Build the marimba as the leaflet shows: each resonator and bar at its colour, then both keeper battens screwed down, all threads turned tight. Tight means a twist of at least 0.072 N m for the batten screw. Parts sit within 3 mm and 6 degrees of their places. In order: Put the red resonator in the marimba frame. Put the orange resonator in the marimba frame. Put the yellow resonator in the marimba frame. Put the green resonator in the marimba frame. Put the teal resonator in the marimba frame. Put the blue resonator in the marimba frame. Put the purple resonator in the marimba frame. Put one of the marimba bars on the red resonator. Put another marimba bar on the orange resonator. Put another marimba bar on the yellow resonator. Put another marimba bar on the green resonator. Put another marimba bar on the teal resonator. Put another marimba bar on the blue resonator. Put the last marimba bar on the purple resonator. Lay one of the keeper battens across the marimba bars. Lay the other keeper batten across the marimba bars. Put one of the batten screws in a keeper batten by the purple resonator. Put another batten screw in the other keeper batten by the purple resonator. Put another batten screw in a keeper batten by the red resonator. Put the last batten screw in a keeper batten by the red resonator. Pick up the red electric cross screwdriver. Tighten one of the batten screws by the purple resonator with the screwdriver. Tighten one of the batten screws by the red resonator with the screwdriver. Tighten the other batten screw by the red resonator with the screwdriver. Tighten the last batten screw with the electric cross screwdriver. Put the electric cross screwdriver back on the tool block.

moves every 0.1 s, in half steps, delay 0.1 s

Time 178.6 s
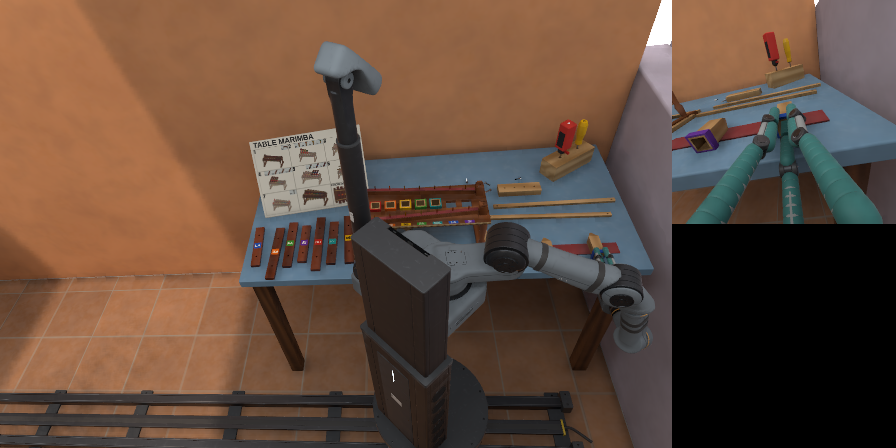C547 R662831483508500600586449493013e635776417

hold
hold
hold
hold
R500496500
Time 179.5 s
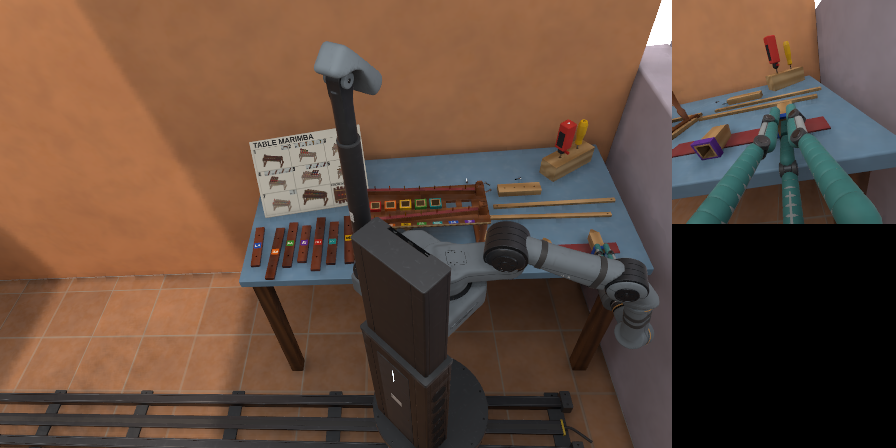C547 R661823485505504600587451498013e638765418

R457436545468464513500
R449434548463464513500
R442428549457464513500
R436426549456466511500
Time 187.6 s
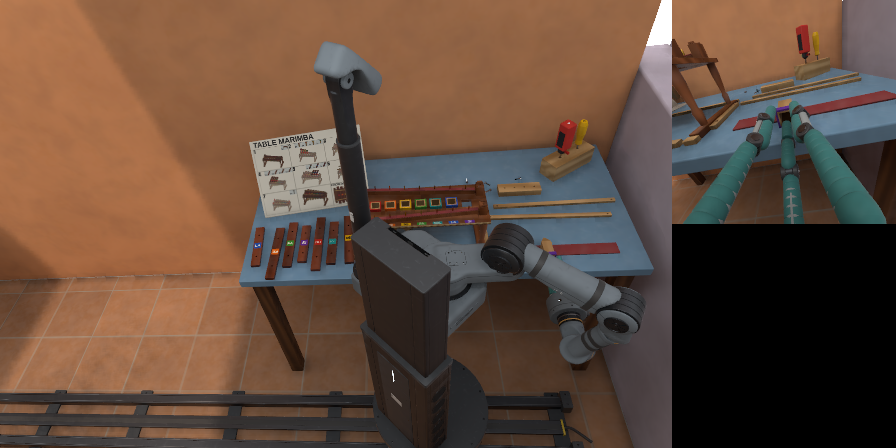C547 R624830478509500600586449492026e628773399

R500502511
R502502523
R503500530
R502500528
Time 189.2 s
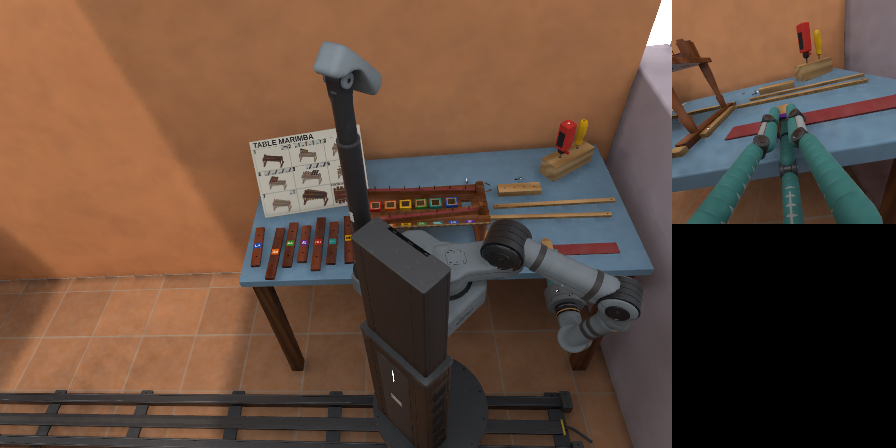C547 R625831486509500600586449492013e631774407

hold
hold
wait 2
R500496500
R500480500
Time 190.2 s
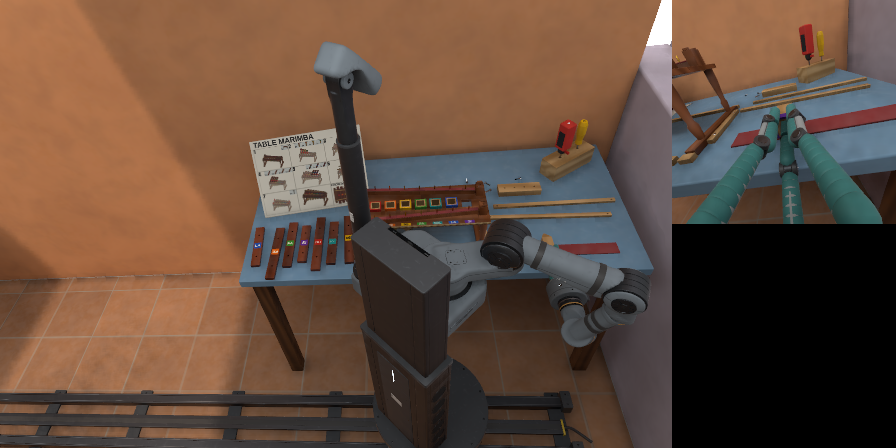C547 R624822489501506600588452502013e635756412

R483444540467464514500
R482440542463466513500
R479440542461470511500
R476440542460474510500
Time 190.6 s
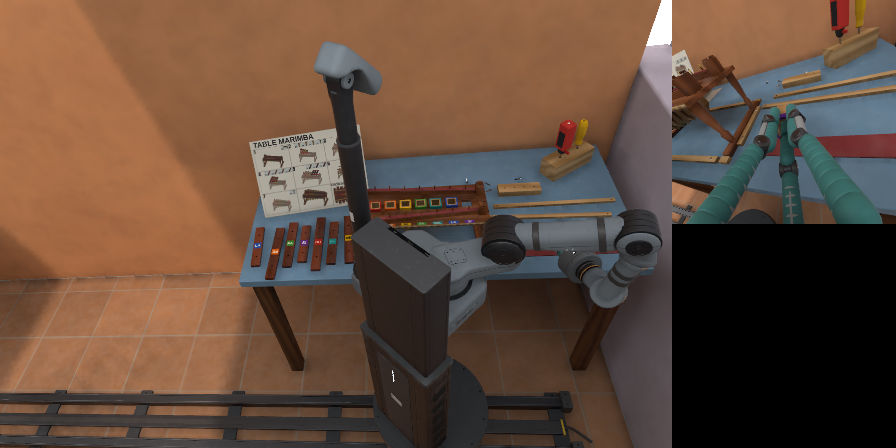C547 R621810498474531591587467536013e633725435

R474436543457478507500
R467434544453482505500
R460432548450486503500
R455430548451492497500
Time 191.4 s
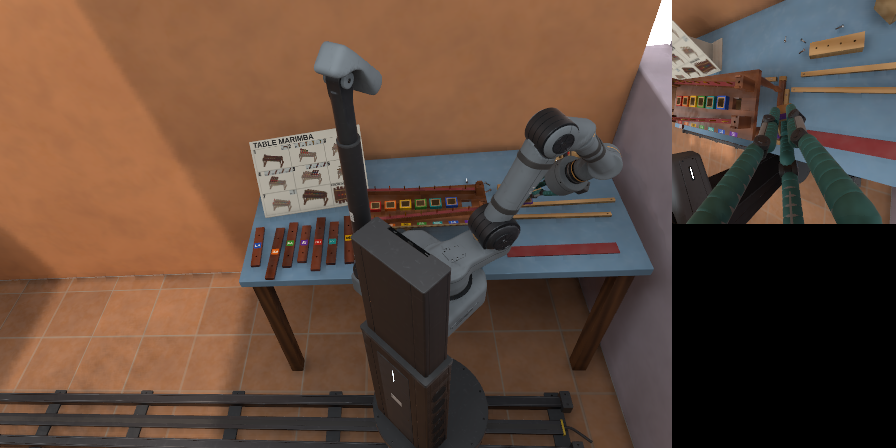C547 R603780517464583542580504560012e580685469

R417436534458510473500
R404454532463514472500
R394472528464516473500
R395494522470514476500
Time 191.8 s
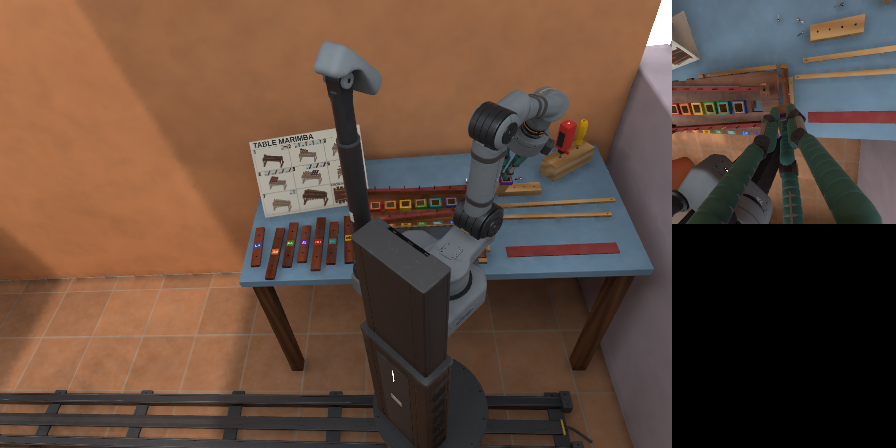C547 R585768524485597517586504551012e553683472

R403512517477512481500
R423528509485508487500
R446534504490504493500
R473536501494502497500
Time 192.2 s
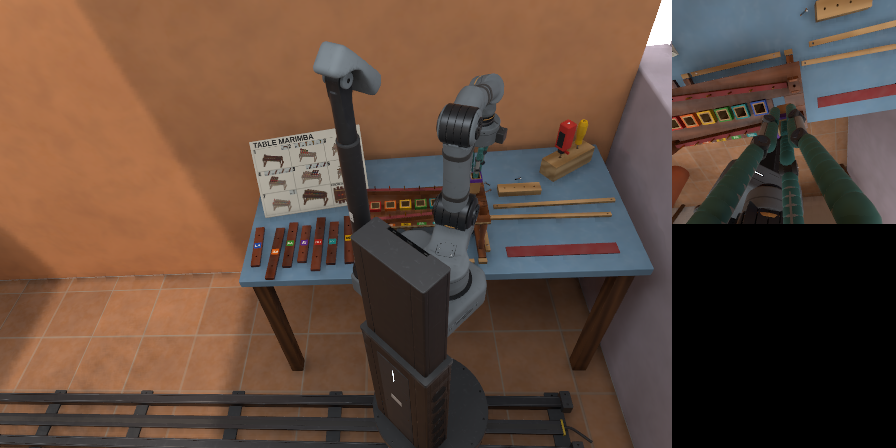C547 R566771528499600502590500544013e541683476

R492530500
R500518500
hold
hold
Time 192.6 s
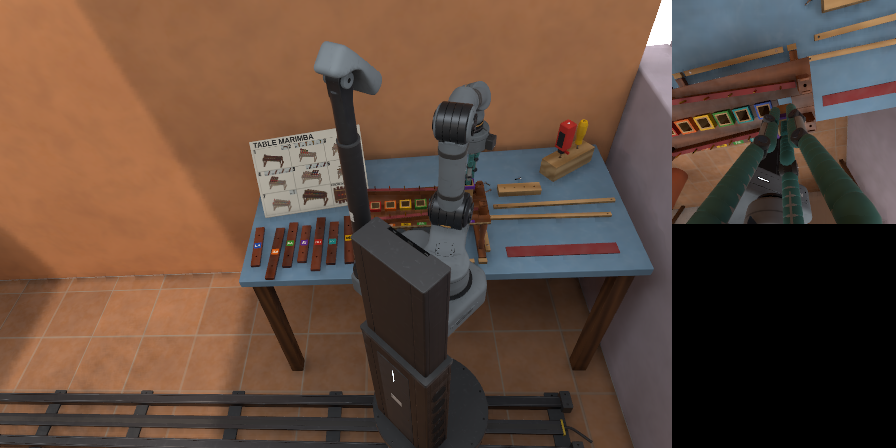C547 R564776528500600500590500544013e541683478

hold
hold
R500516500501500499500
R500534503500500497500
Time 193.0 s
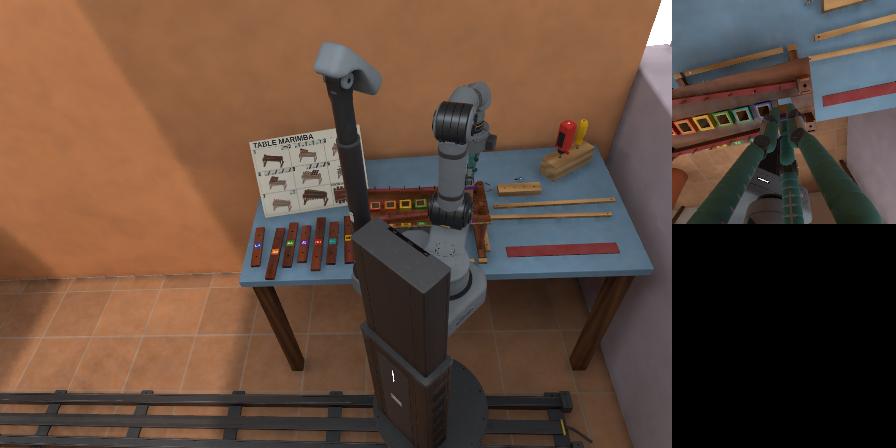C547 R564777528500600500590500544013e541683478

R500552503500502497500
R501564501
R500562500501500499500
R500550500
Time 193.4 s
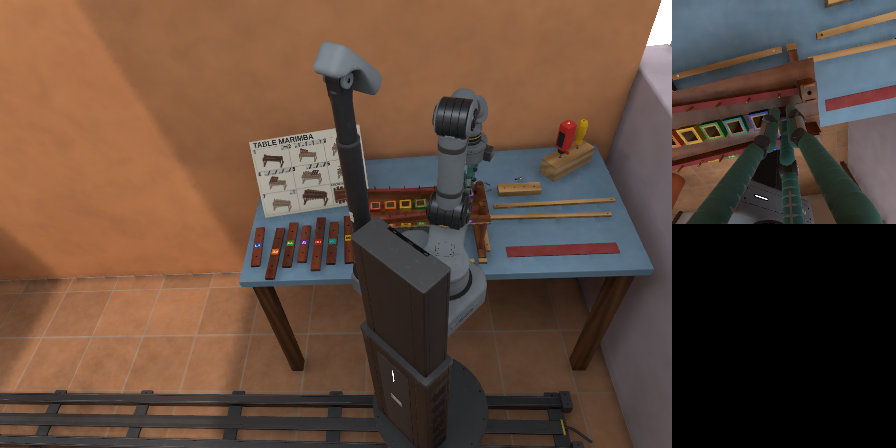C547 R564790529502600500590499543013e543683485

R500536500
R500526500
R500514500
hold
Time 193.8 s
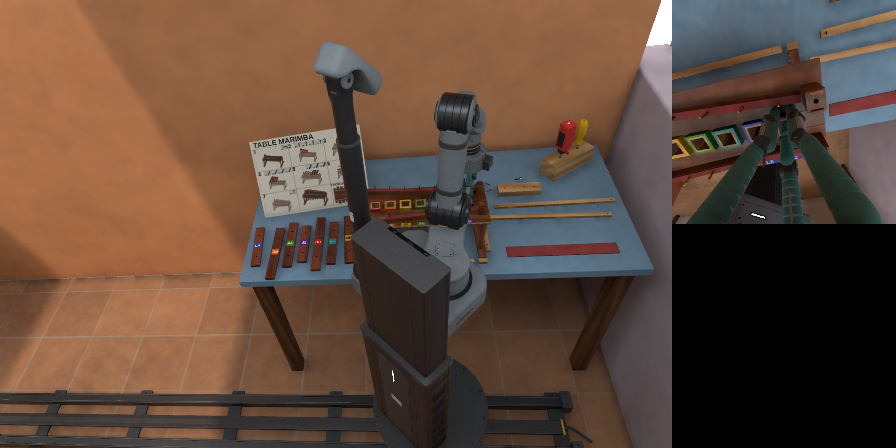C547 R564796529502600500590498543013e544684488

hold
R500502500500500500513
hold
hold
hold
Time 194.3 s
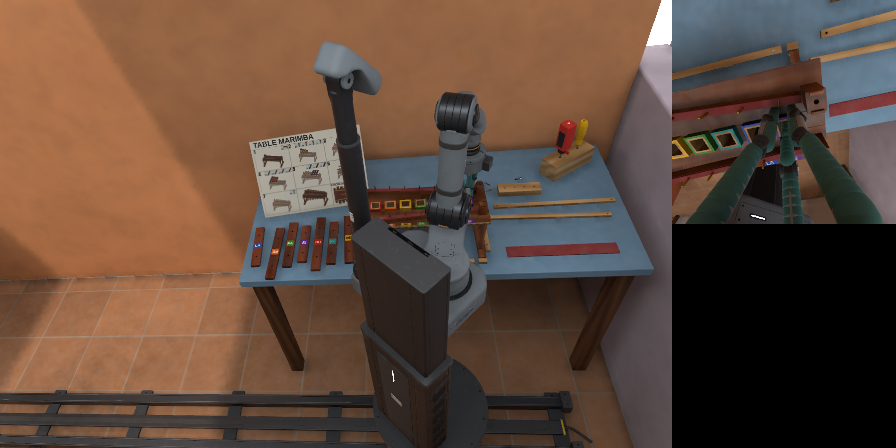C547 R564796529502600500590498543021e544684488

hold
hold
R500496500
R500474500
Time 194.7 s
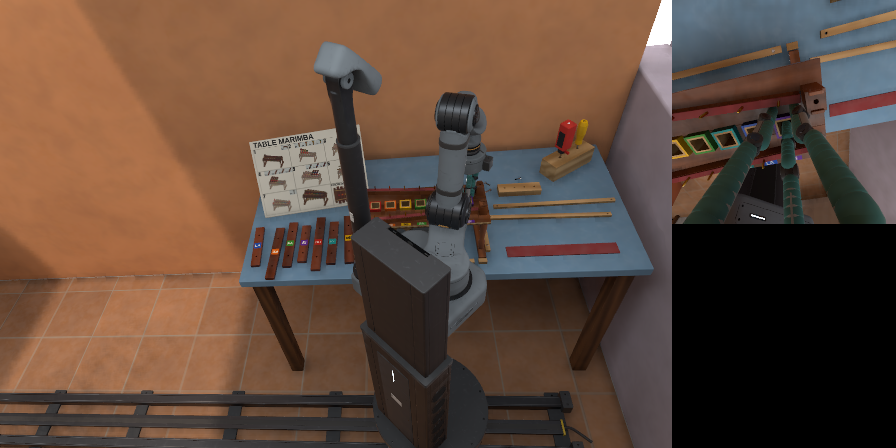C547 R564796529502600500590498543025e544684488

R500448500
R500424500
R499416499
R500428500
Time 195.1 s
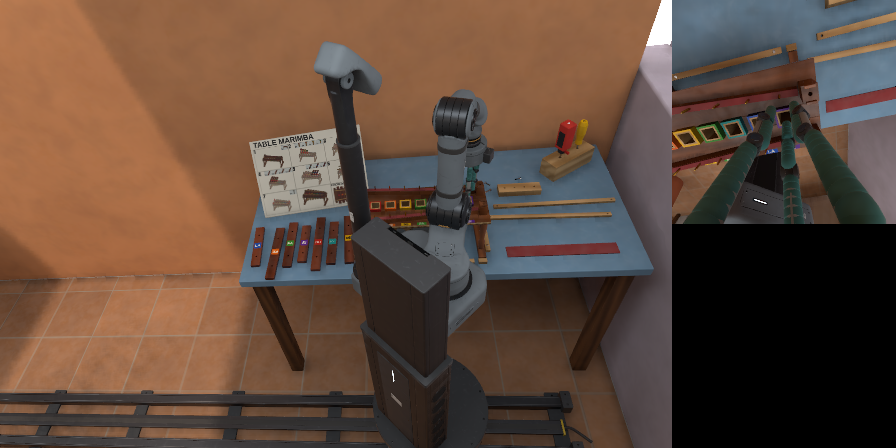C547 R564783529502600501590498543026e541683479

R500448500
R500472500
hold
hold
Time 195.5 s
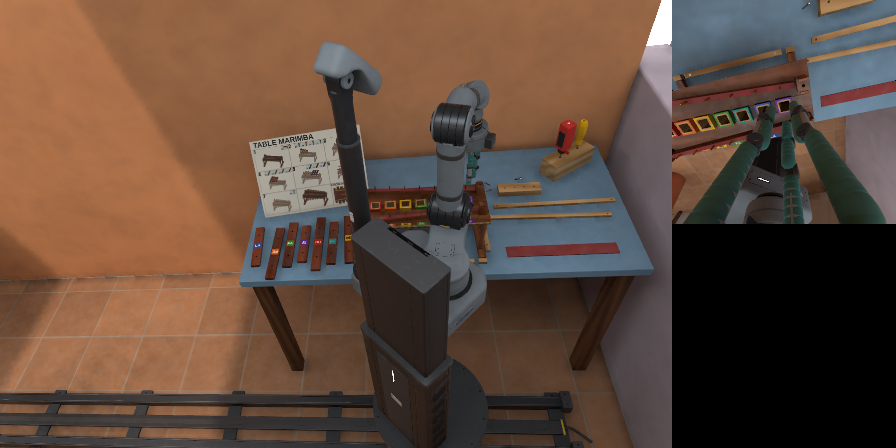C547 R564774528502600501590498543026e540683477

hold
B500500502
B500500508
B500500516
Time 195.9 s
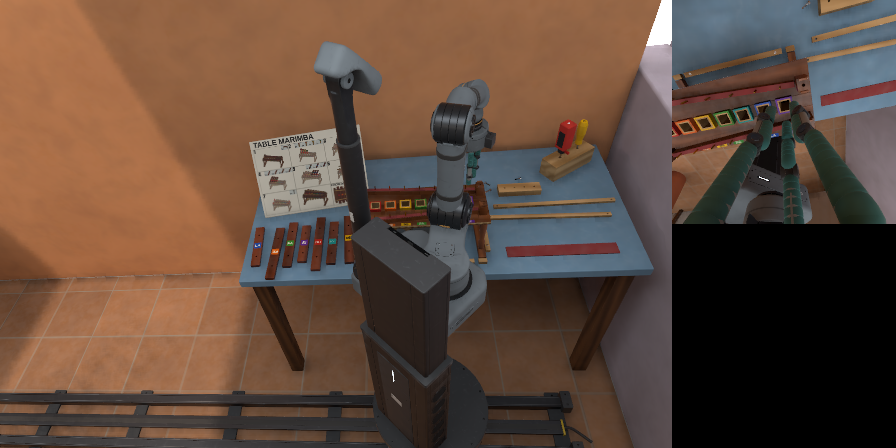C547 R564774528502600500590498543026e540683477

R499500501 B500500525
B500500533
B500500541
B500501549
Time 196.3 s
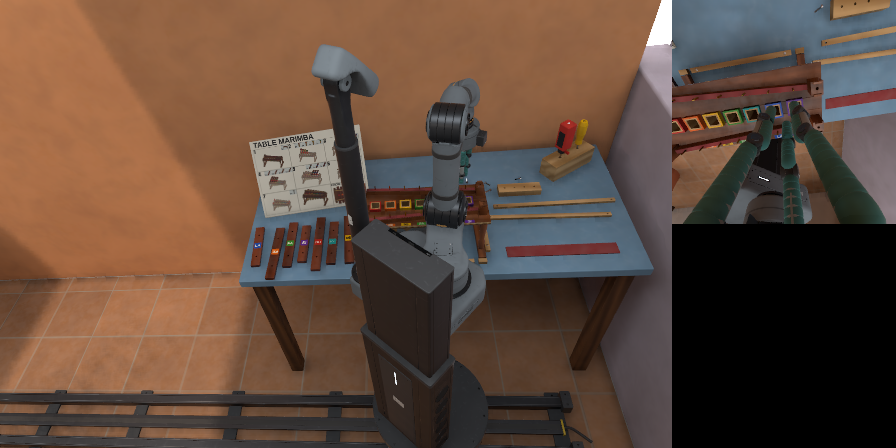C547 R555774532502600500586498551026e535683479

B500501556
B499500561
B499500567
B500500572
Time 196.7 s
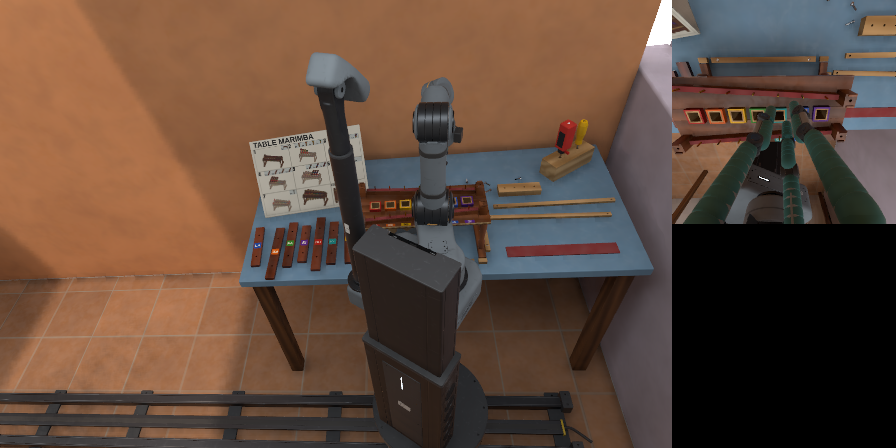C547 R537774537502600501576498565026e525683481

B500500576
B500500579
B500500581
B500500582
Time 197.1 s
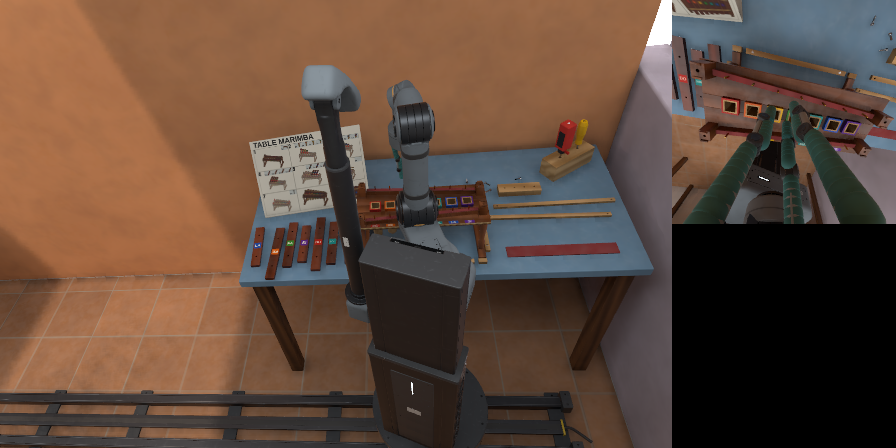C547 R511774538502600501559498581026e513683481

B500501583
B500501583
B500500581
B500500578
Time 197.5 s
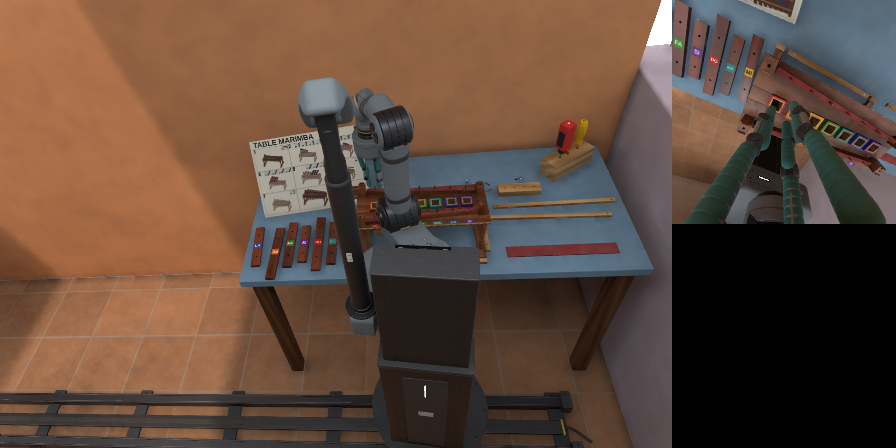C547 R484774533502600501537498593026e500683478

B500500575
B500500571
B500500566
B500501561
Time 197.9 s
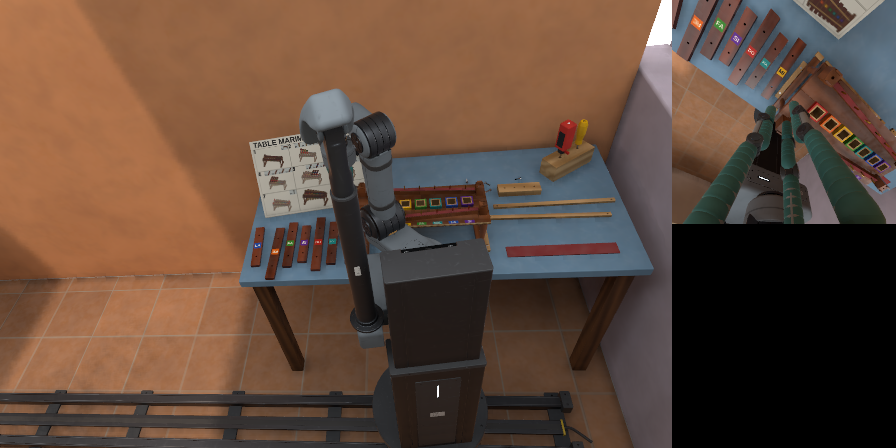C547 R462774523501600502516498599026e490683473

B500501554
B500500547
B500500540
B500500532
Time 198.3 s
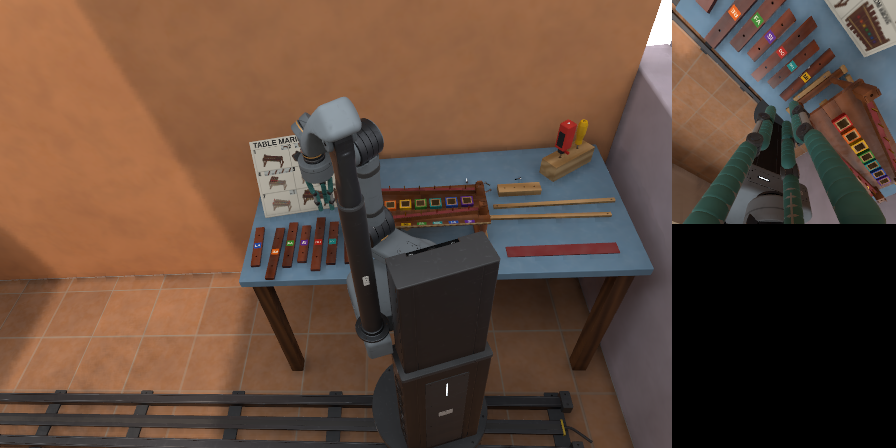C547 R448774513501600502500498600026e484683469

B500500523
B500500515
hold
hold
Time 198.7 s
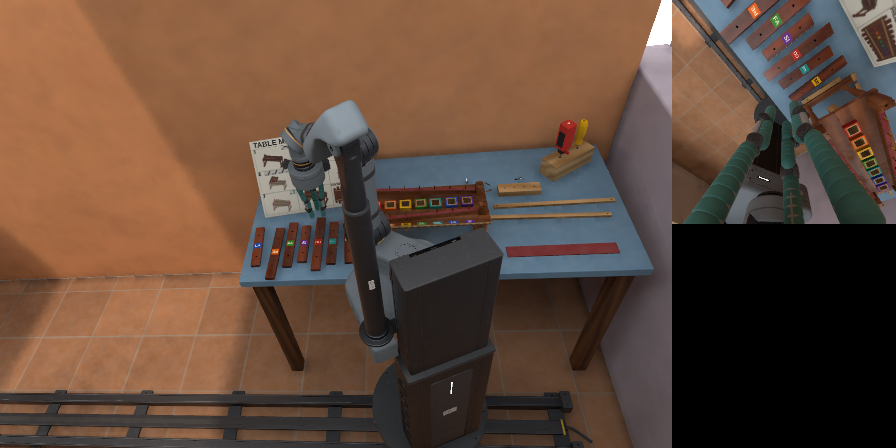C547 R443774508501600502494498600026e482683467

hold
R496514507499496499529
R488532517499492499500
R479558528497486497500
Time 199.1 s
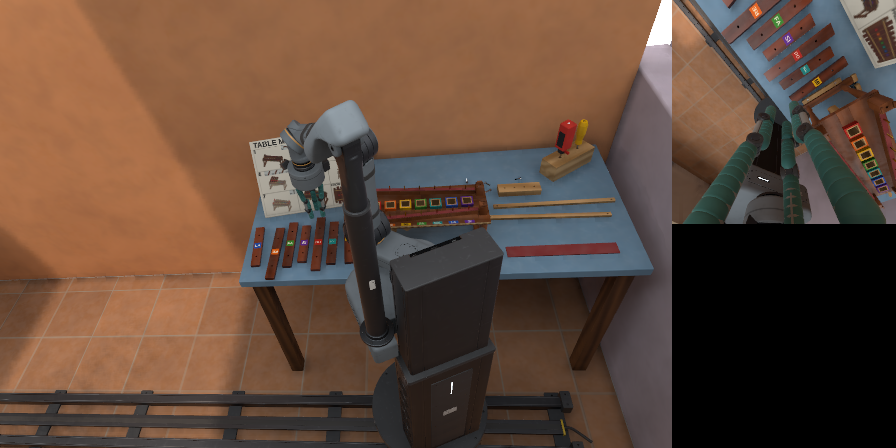C547 R443776509501600501492499600028e479683470

R473580539497482497500
R469598546496478498500
R469606548499476501500
R469610548500474503500
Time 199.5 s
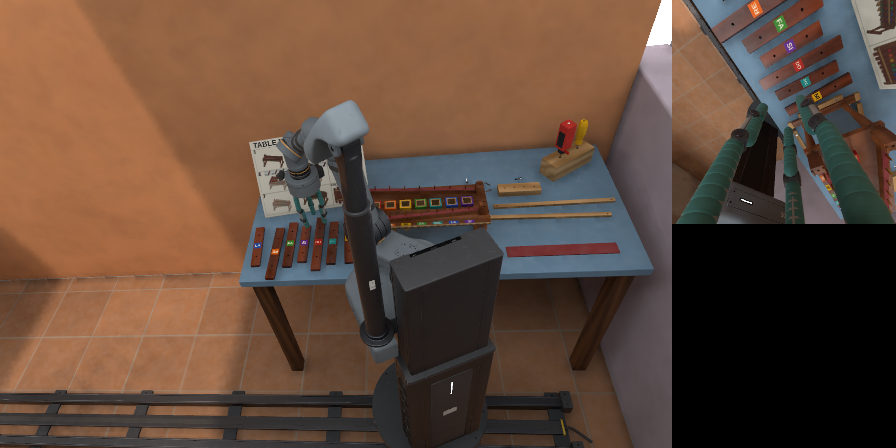C547 R437794518504600498478503597055e465687487

R472608546501476504500
R473602542503478506500
R475592537504480507500
R482578528505484506500
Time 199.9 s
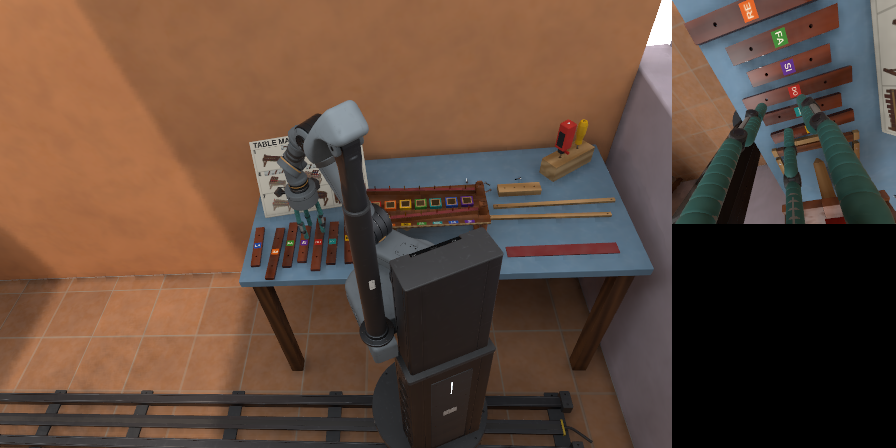C547 R431817527503600498461503592055e453699503

R489564518504490504500
R494546508
R497532503503498503500
R500516500
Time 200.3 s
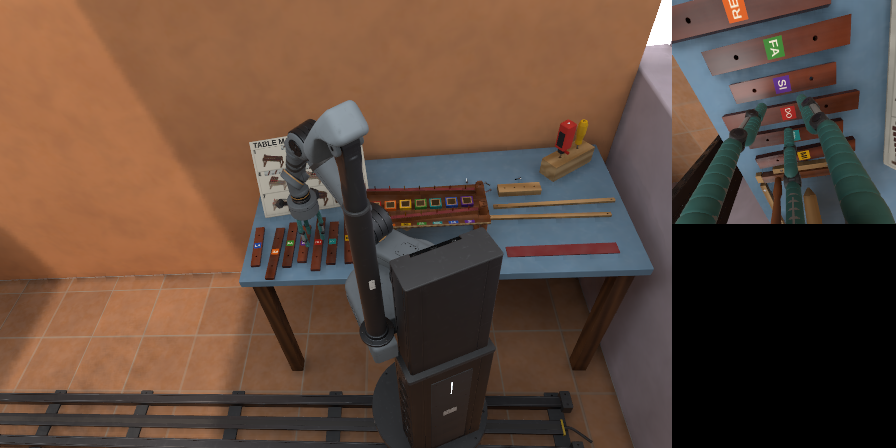C547 R429830531501600500456501590055e448706508

hold
hold
R500500500
hold
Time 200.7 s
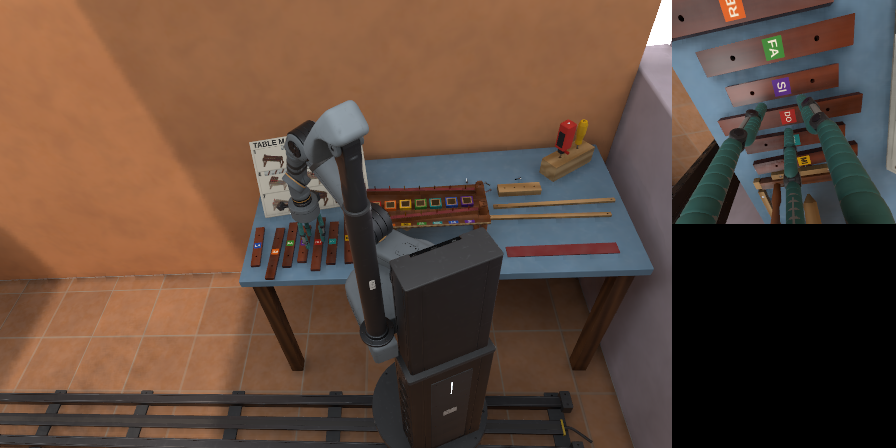C547 R429831531500600501455499589055e448706509

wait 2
R504504504499502501500
R507510507
R507516507
R503518503500502500500
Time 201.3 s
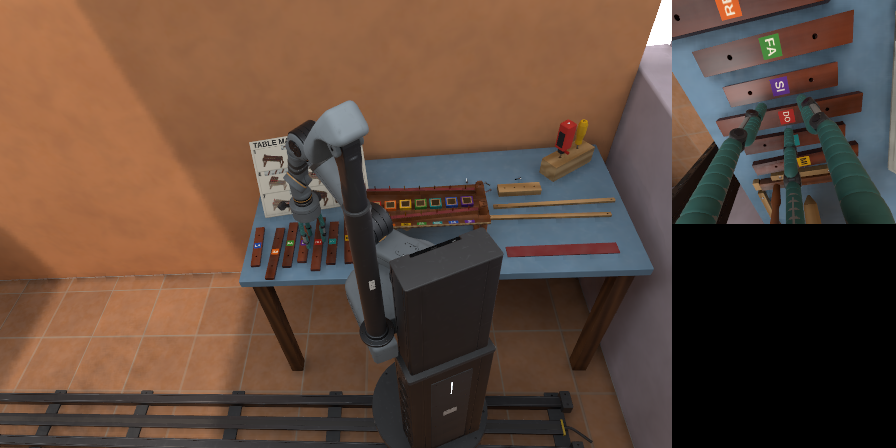C547 R430833532499600500456500590055e448707511

R500516500
R500514500
R501510501
hold
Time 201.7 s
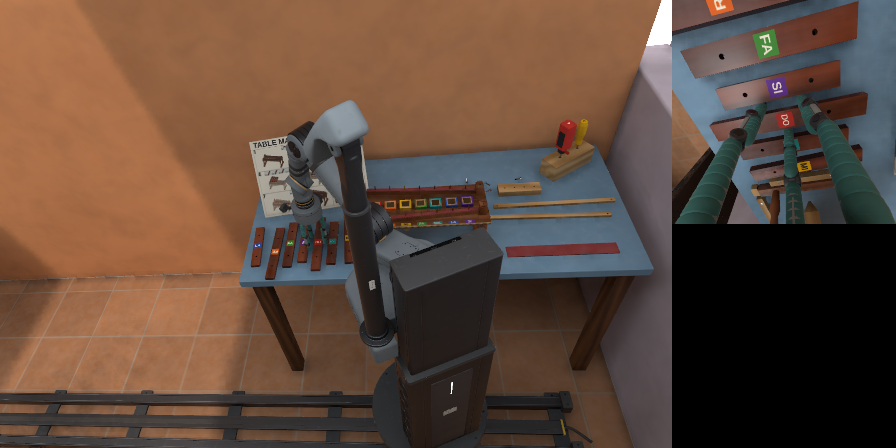C547 R431836532499600500457500590055e447710512

hold
hold
hold
R499500499500500500460
R499500499500500500460
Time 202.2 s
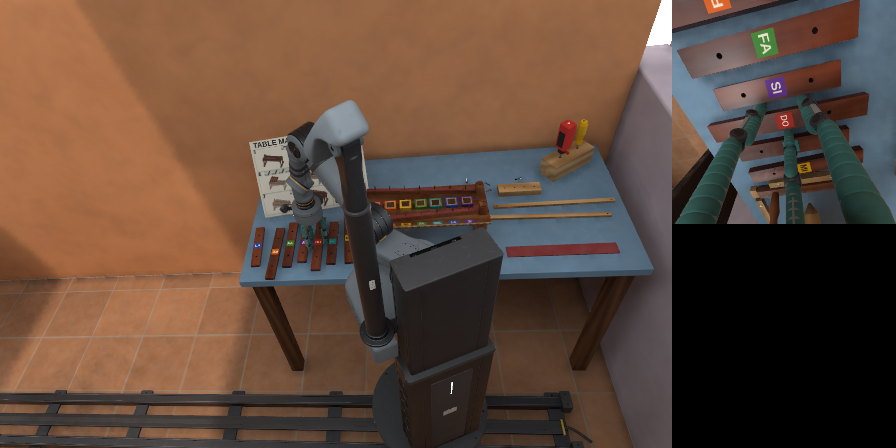C547 R431836532499600500457500590053e447710512

R500500500500500500460
R500500500500500500490
R500500500500500500490
R500500500500500500490
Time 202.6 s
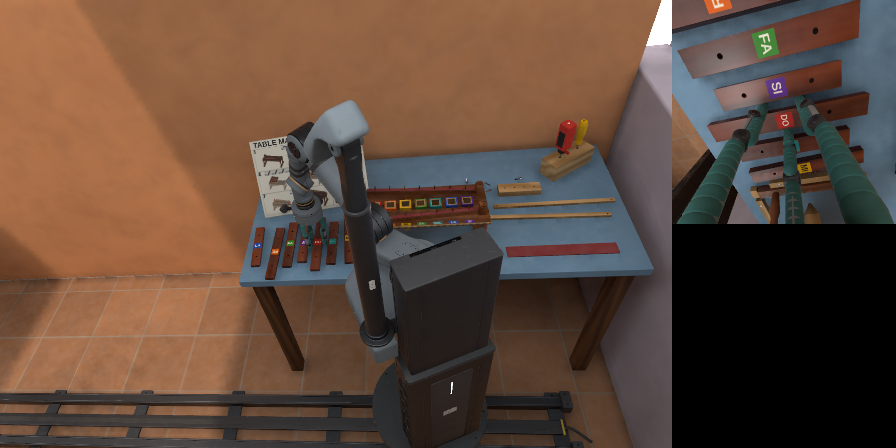C547 R431836532499600500457500590049e447710512

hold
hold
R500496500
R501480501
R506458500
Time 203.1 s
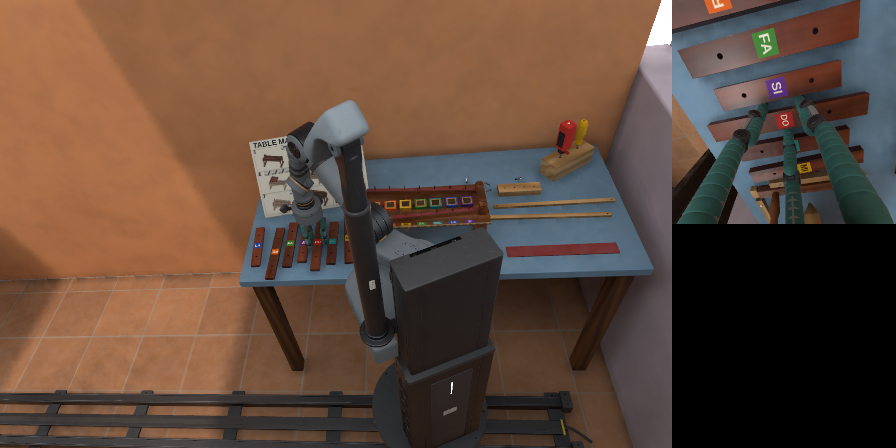C547 R431836532499600500457500590049e448708511

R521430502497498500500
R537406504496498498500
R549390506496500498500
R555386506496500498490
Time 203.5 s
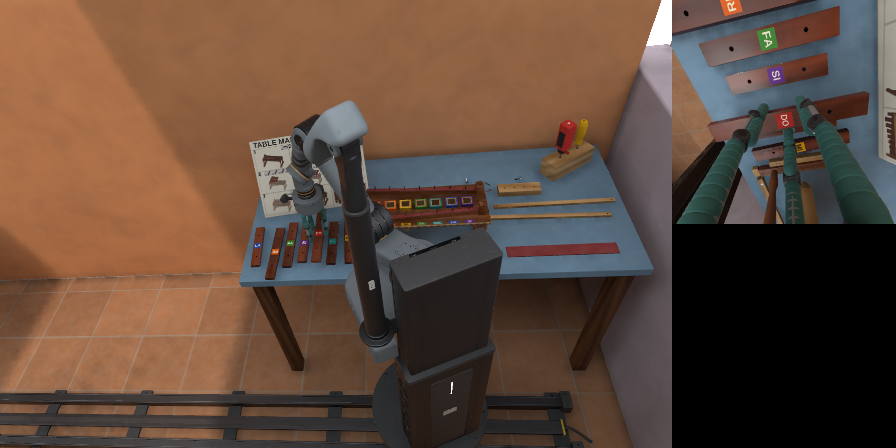C547 R436819532499600499456501590050e460696504

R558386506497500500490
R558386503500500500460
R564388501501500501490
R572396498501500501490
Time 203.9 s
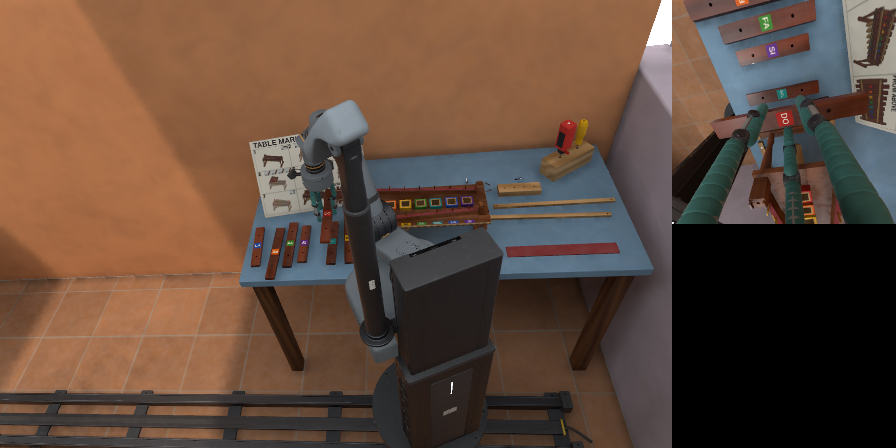C547 R448794533498600499456500590050e478685491

R591416497500500500490
R606440497500500497500
R615468494
R613490493500500494500
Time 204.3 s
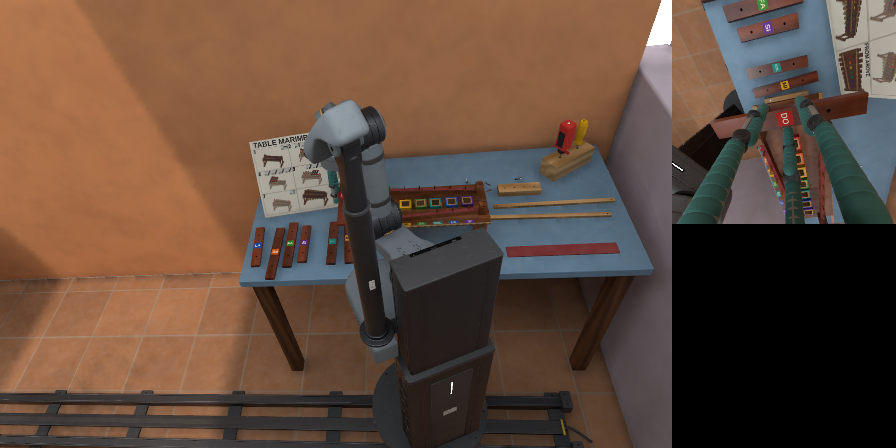C547 R468778531497600501456498590049e493683479

R591512495
R564524495
R534530498499500496500
R511528500
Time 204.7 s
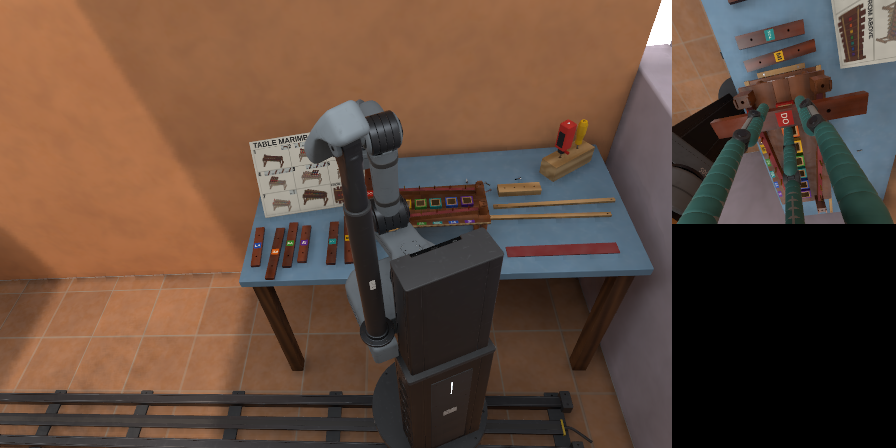C547 R486781529499600501456499590049e498683477

R500516500
hold
hold
hold
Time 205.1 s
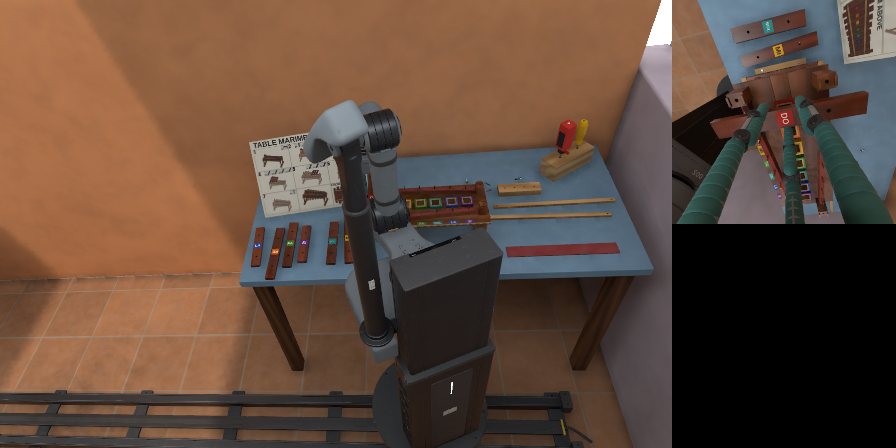C547 R486784529500600501456500590049e498683478

hold
hold
R500500500
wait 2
R504504502497502500500
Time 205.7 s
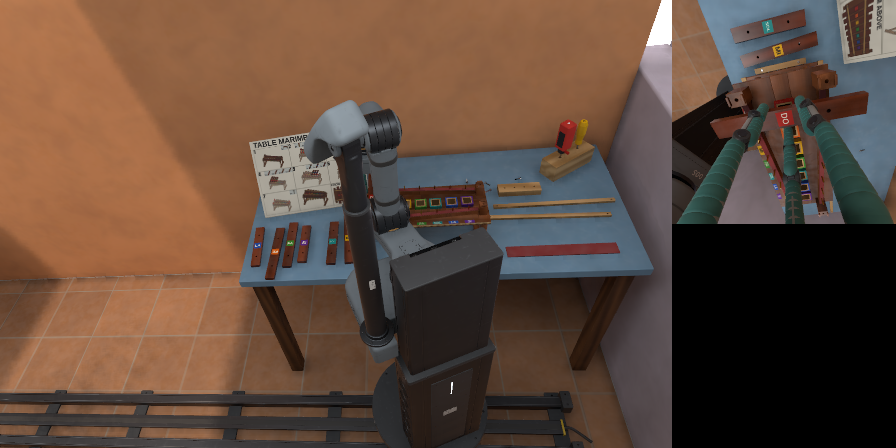C547 R486784529500600501456499590049e498683478

R506508503494502500500
R506514503
R503520500
R499520499
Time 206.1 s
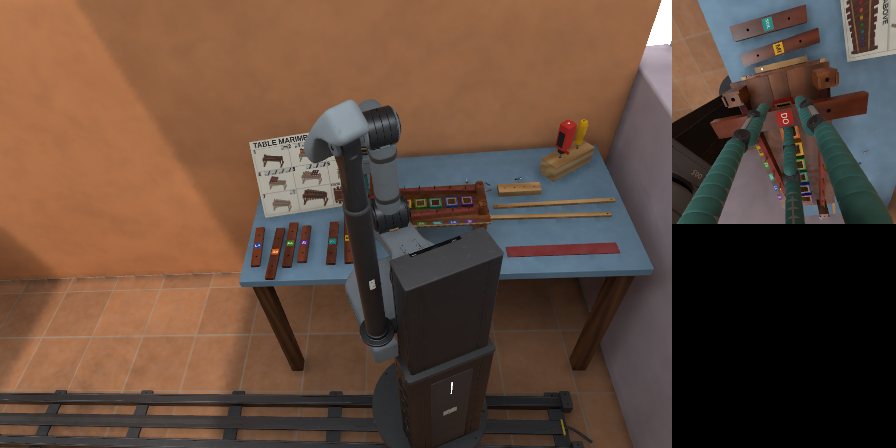C547 R487787530500600498457502590049e497683482

R497516500
hold
hold
R500502500500500500510
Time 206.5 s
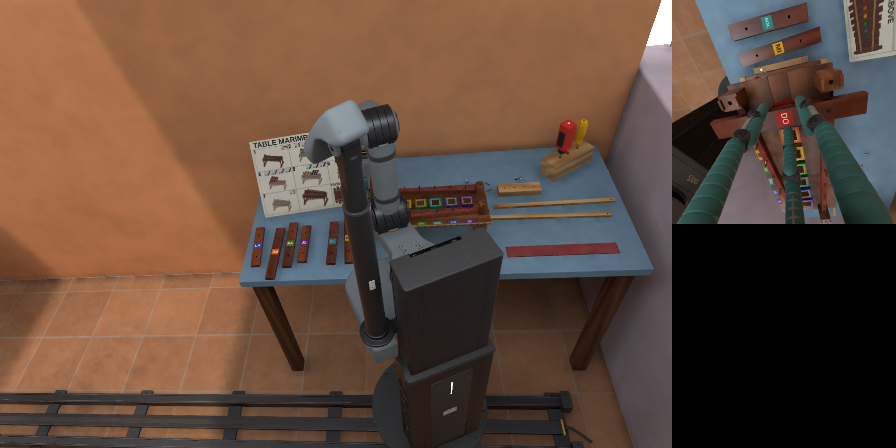C547 R487789530500600498456502590049e497683483

R500502500500500500506
hold
hold
R500498500
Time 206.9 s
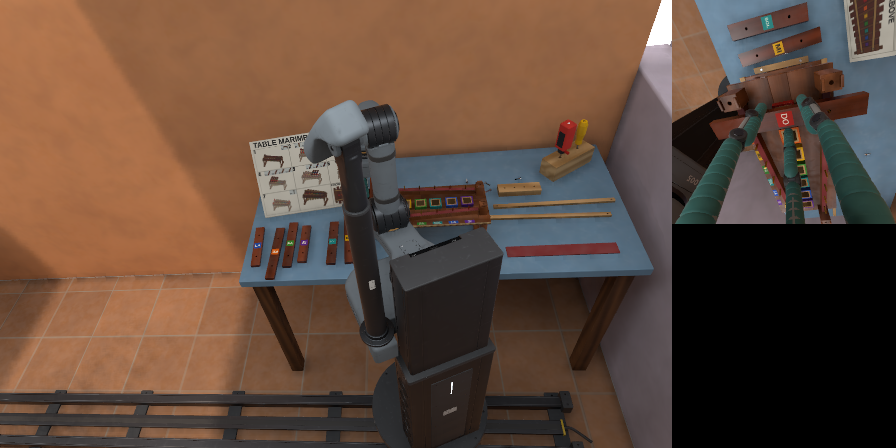C547 R487789530500600498456502590055e497683484

R501488501
R501476501
R501474499
R501478499
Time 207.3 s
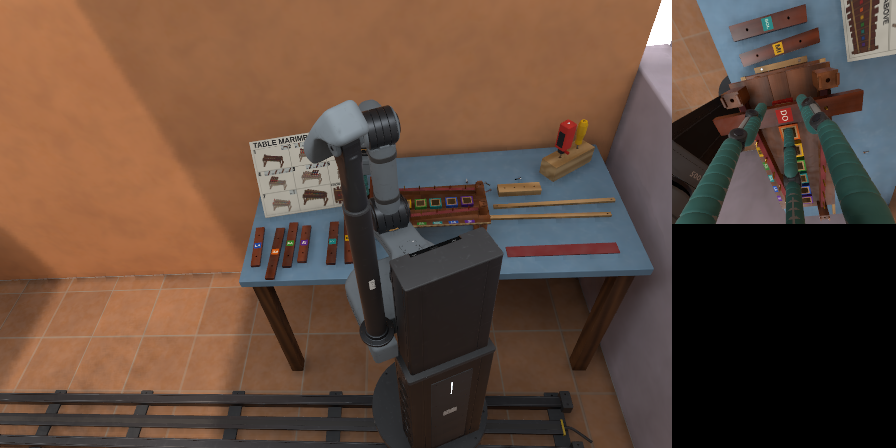C547 R487785530500600498456502590055e498683481

R500488500
hold
hold
hold
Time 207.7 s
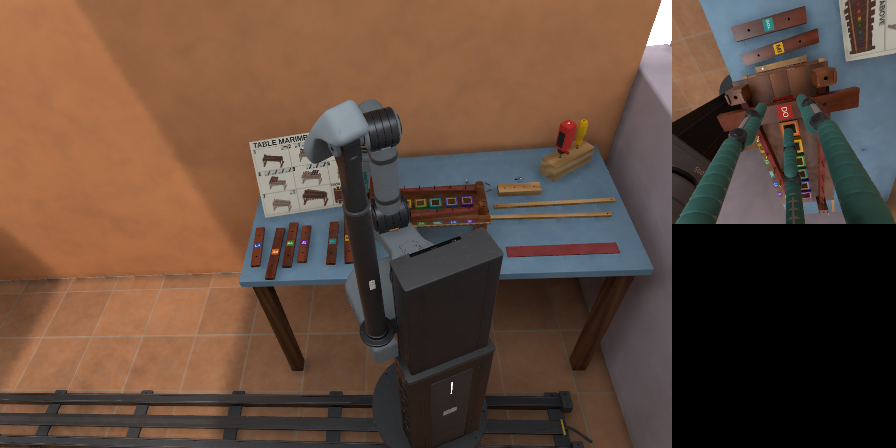C547 R487784530500600498456502590055e498683480

R489496500500492500491
R475492499500484500500
R454486494499470499500
R437482488497456500500
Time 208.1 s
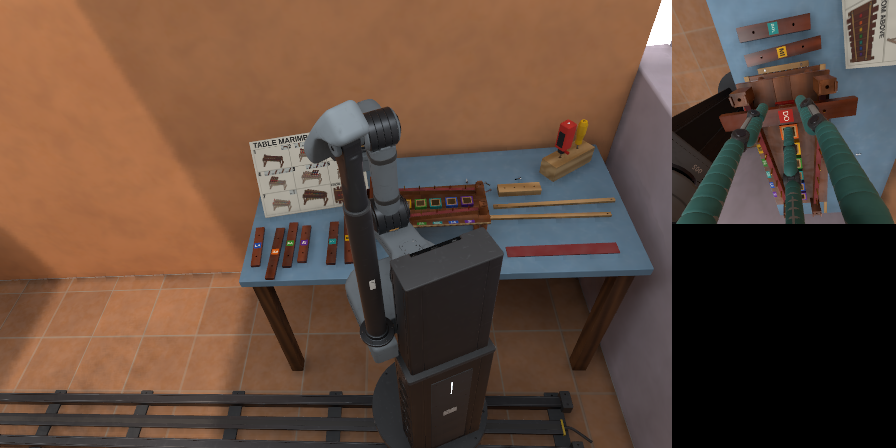C547 R482782529501600498446502584046e496683480

R416484483496440501500
R400492478496430501500
R391510474494424500500
R388528471493420501500
